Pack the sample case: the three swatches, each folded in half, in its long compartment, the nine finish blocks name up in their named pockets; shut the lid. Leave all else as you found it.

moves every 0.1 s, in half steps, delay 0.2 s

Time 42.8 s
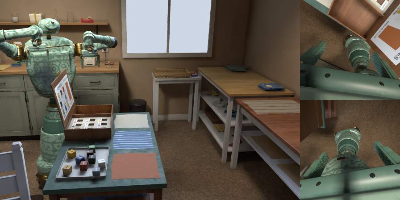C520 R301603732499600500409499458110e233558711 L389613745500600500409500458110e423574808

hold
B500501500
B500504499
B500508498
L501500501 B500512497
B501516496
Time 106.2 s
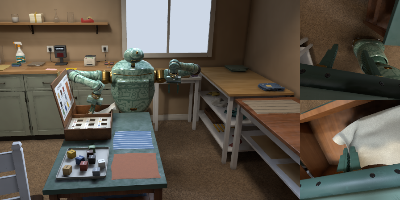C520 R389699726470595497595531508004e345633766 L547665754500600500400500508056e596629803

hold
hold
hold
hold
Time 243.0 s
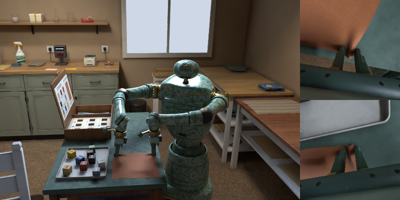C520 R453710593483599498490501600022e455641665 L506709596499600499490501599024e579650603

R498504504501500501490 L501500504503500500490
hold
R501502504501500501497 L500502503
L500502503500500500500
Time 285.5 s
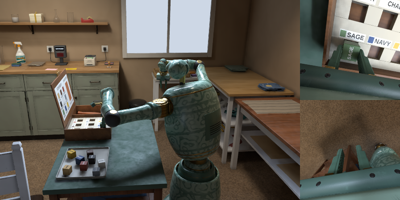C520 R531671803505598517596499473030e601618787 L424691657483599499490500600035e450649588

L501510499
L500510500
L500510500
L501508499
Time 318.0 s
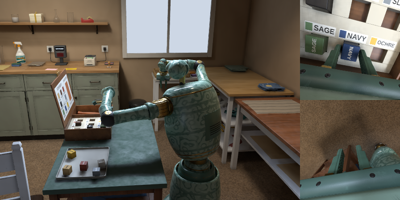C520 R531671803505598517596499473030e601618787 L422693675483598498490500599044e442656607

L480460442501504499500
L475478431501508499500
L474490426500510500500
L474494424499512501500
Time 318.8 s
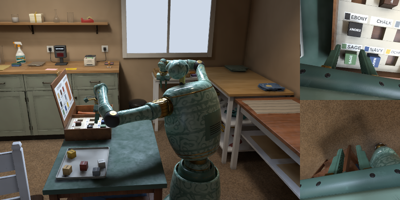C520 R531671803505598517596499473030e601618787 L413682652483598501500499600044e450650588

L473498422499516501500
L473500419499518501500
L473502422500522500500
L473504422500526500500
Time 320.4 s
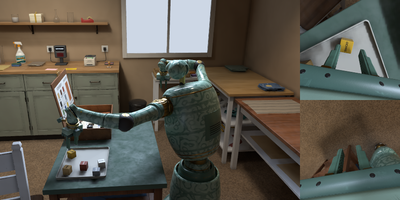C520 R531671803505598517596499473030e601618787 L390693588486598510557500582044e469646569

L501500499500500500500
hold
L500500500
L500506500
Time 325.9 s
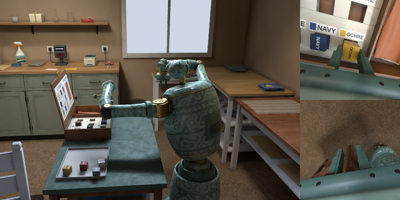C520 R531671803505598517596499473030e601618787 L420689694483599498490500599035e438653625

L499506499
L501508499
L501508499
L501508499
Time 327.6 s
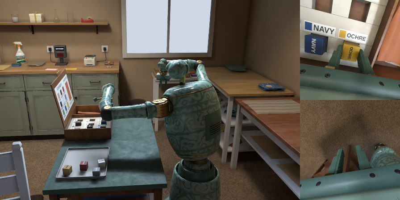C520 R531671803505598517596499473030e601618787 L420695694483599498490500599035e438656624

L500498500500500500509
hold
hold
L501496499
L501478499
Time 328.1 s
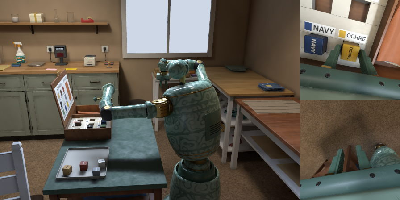C520 R531671803505598517596499473030e601618787 L420695694483599498490500599044e438656624

L500458494
L500448473
L498450448
L498466432
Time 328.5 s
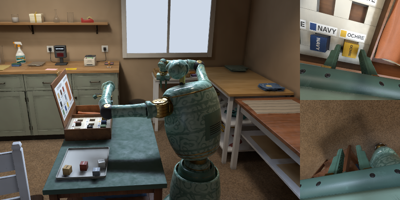C520 R531671803505598517596499473030e601618787 L420689693483598498490500599044e438653624

L498484423500502500500
L497494419
L496496415
L497496413499502499500
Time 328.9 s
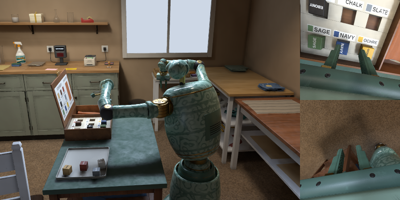C520 R531671803505598517596499473030e601618787 L419682675482598499491500600044e441649608

L497496413
L497496413500502500500
L497498411
L497498411497502500500
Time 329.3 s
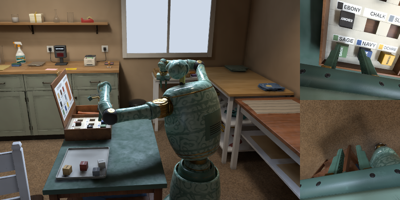C520 R531671803505598517596499473030e601618787 L418682659482598499492500600044e446649595

L497498411497502500500
L497500411500502500500
L497498413500502500500
L497498413499504499500
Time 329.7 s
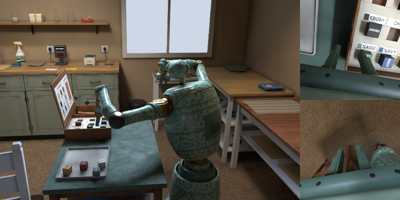C520 R531671803505598517596499473030e601618787 L417682637482598499494500600044e460647576

L496500412
L497502413500502500500
L497502413500504500500
L499504412e553508469
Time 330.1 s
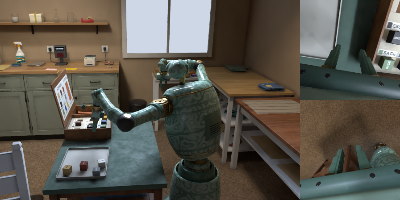C520 R531671803505598517596499473030e601618787 L416682618482598499497500600044e473646566

L497504413500502500500e547514474
L496504412500502500500e542516478
L499506412499504501500e536516483
L499508415e533516486
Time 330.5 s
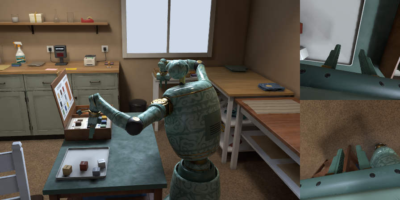C520 R531671803505598517596499473030e601618787 L415683599482598500499499600044e483648560

L497508416499502499500e526516490
L497508416499504499500
L498510418
L498512418499502501500
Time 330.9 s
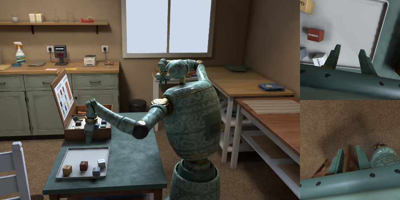C520 R531671803505598517596499473030e601618787 L415685581483599500502500600044e490652557

L497516419499502501500e516524497
L498526429500504500500e510528499
L497534440e508526500
L498534459e504524502
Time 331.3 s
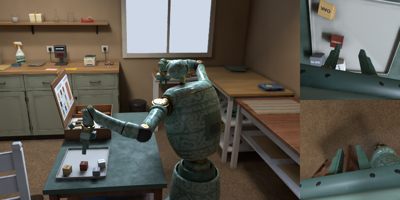C520 R531671803505598517596499473030e601618787 L414688565482598501504500600044e492655556

L500528479
L500514492
L500504497
hold
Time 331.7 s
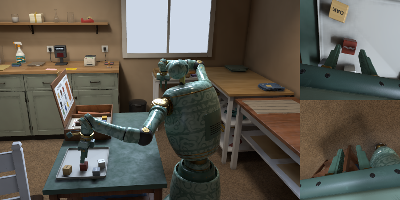C520 R531671803505598517596499473030e601618787 L414695557483598501505500600044e493660557

hold
L500508500500498500500
L499520501
L500528500500498500500
L500528500
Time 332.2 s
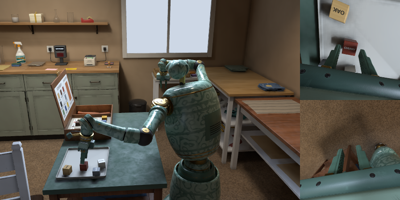C520 R531671803505598517596499473030e601618787 L413697558483598500504500600044e493661557

L501522499
L501516499
hold
hold
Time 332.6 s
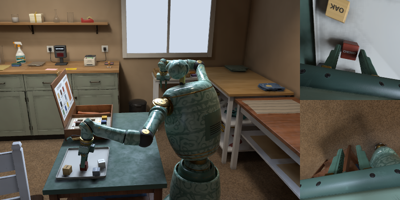C520 R531671803505598517596499473030e601618787 L413702558483599500503500600044e494662557

hold
L500500500501500501482
hold
L501500499500500500500
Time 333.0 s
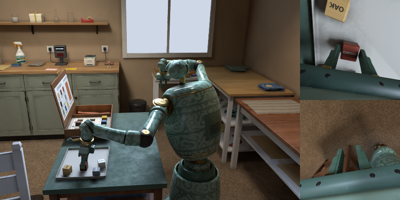C520 R531671803505598517596499473030e601618787 L413703558482598501503500600040e494663557

hold
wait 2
L501480499e497494500
L501456501499498499500e490488501
L497434511
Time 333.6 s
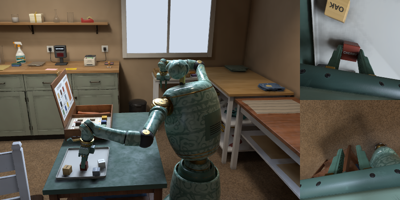C520 R531671803505598517596499473030e601618787 L413702557482598501503500600035e494662557

L493426522
L490438539500498500500
L486458550500496500500
L484472560e473482509
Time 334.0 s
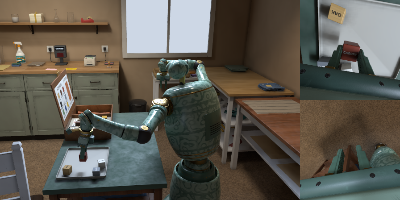C520 R531671803505598517596499473030e601618787 L412689561483598500502500600035e492657557

L482478567500498500500e470486511
L481480571e467486514
L478482577500498500500e459484518
L478484580e456484520
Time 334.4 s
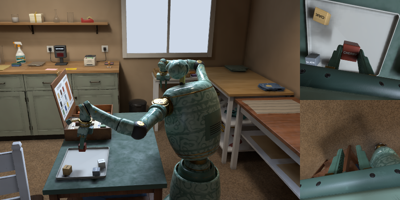C520 R531671803505598517596499473030e601618787 L408682577483599499500501600035e484651559

L479488584503498500500e456488523
L477488585501496501500e450490529
L474490588e449492533
L474492588500498500500e446494538
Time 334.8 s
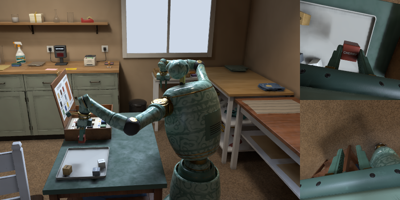C520 R531671803505598517596499473030e601618787 L403680595483599499497500600035e474648565

L477494588e448498541
L477494585501498501500
L477496585501498501500
L477496582501496501500
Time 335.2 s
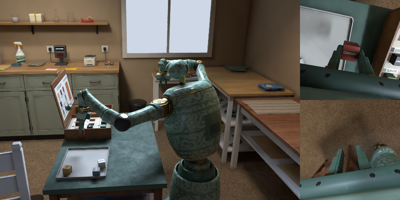C520 R531671803505598517596499473030e601618787 L398679614483599499496501600035e462647574

L479500581500496500500
L478500580500496500500
L478498580501496501500
L479496578501496501500e462498562
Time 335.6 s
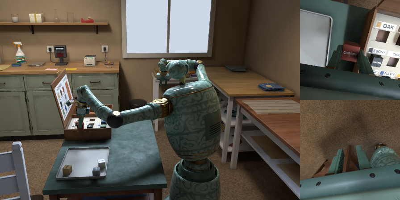C520 R531671803505598517596499473030e601618787 L393679633484599498493501600035e452648586

L480498580e466496563
L479498581500498503500e468494566
L477500582
L476502584
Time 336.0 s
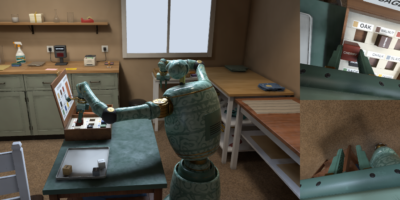C520 R531671803505598517596499473030e601618787 L389678648484599498491500600035e445648597

L477504585500500500500
L477506585
L479508584
L479510578
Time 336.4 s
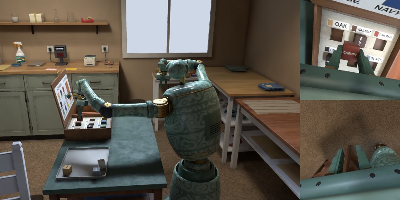C520 R531671803505598517596499473030e601618787 L383679669484599498490501599035e438647620

L481512568
L484520557
L488530543
L491534529
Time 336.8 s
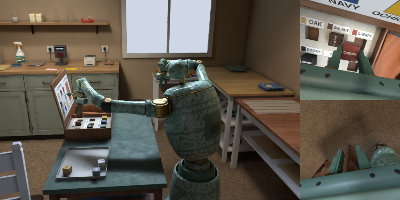C520 R531671803505598517596499473030e601618787 L379683685484599498490501599035e438647637

L494530517
L497518508
hold
hold
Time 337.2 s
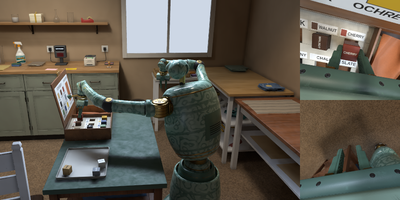C520 R531671803505598517596499473030e601618787 L377689690483599498490500599035e438650642

hold
L500500497
L500502497
L499504496
L499506496
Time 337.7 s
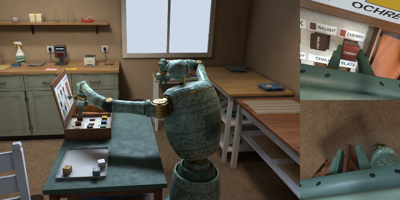C520 R531671803505598517596499473030e601618787 L377689690483599498490500599035e438650642

L500508497
L501508499
L501508499
L501512499
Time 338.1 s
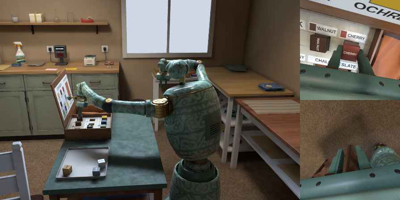C520 R531671803505598517596499473030e601618787 L377691689483599498490500599035e438651641

L500498500
hold
hold
hold
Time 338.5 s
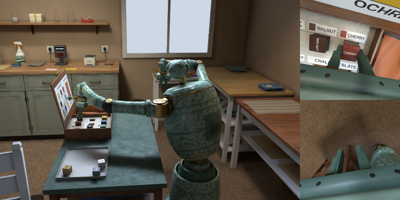C520 R531672803505598517596499473030e601618787 L377691689483599498490500600035e438651642

hold
hold
hold
L503498500
L503500500
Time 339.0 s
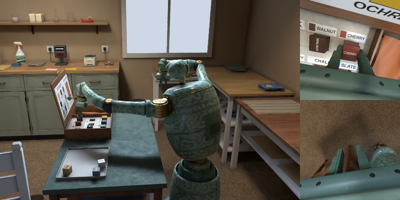C520 R531671803505598517596499473030e601618787 L377691689483599498490500599035e438651642

L503504500
L500508500
L500508500
L501508499
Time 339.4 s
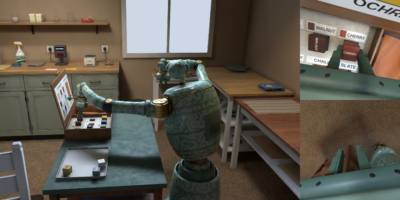C520 R531671803505598517596499473030e601618787 L377692690483599498490500600035e438651642

L501508499
L501510499
L500510500
L501506499
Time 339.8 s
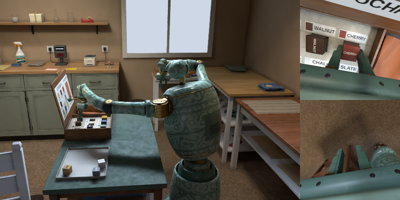C520 R531671803505598517596499473030e601618787 L377695690483599498490500599035e438653641

L501498499
hold
hold
hold
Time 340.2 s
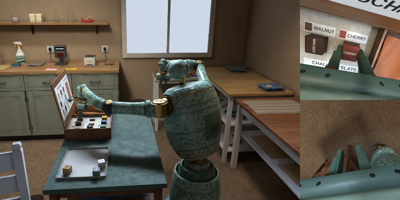C520 R531672803505598517596499473030e601618787 L377695689483599498490500599035e438653641

hold
hold
L500498500500500500510
L500498500500500500509
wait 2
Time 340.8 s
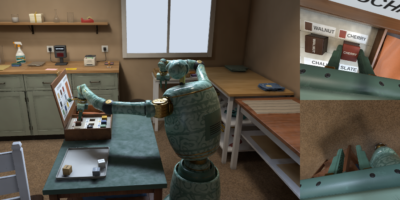C520 R531671803505598517596499473030e601618787 L377695690483599498490500600045e438652641

L501488499
L501468499501500501500
L508452488
L516448467
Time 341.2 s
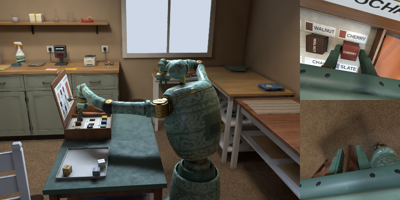C520 R531671803505598517596499473030e601618787 L377692690483599498490500599044e438651641

L524456449500498500500
L530476435
L533490429500498500500
L536494427
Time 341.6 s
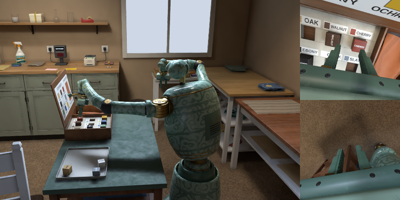C520 R531671803505598517596499473030e601618787 L382683680482598498489500599044e438649628

L536496427499498499500
L536498424500496497500
L538498423500496497500
L538496423
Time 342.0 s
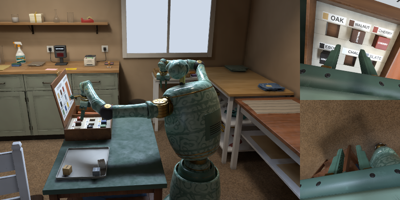C520 R531671803505598517596499473030e601618787 L389682664481598498487499599044e441649609

L537498421499498499500
L537498421500496497500
L539498421
L539498421499498499500
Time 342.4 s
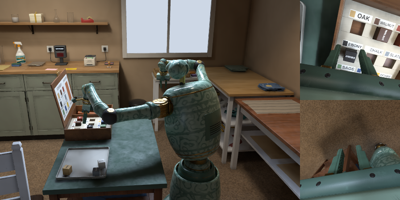C520 R531671803505598517596499473030e601618787 L397682647482598498485500599044e448649592

L539500421499498499500
L538500423500496497500
L536500424500496497500
L538500423500494500500
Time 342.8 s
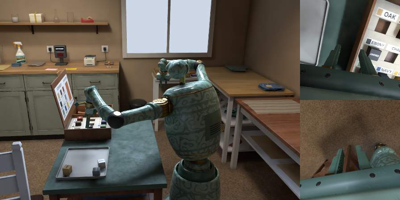C520 R531671803505598517596499473030e601618787 L405682631482598497483500599044e459647578

L538502423500494500500e562496449
L536502424499496499500e559504455
L536504424500496497500
L538504423501494499500
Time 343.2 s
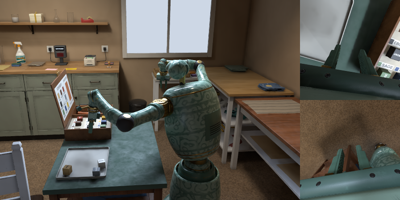C520 R531671803505598517596499473030e601618787 L413682614482598496480500598044e472647566

L538506423499494499500
L533506427499496499500e564510472
L536506424500496500500e565516476
L536506424500494500500e566516478
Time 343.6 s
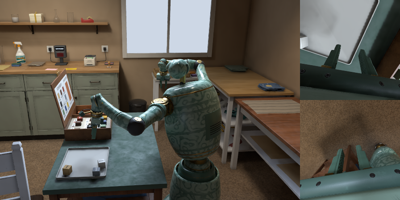C520 R531671803505598517596499473030e601617787 L419683599483598496477500597044e483647560

L536508427e560516483
L535510428499496499500e557518486
L533512429499494499500e557520489
L533514429500494500500e553522493
